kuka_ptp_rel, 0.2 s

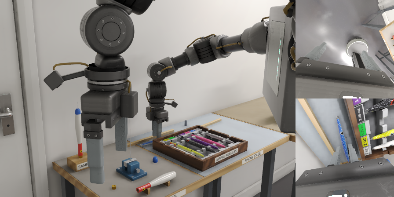R joints 73 50 -97 72 -67 -5 66, 529 -464 40, 0 0 -100, -72 69 0, 23. L joints -31 136 22 120 -54 24 149, 436 410 337, 0 0 -100, 0 -100 0, 110. Torso joints 798. Camera 266 880 571, 21 -94 -26, -98 -22 0

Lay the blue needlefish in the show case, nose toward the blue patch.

R: PTP_REL {A1 -1.50, A2 -0.71, A3 -0.12, A4 -1.51, A5 1.73, A6 -0.28, A7 -0.80}
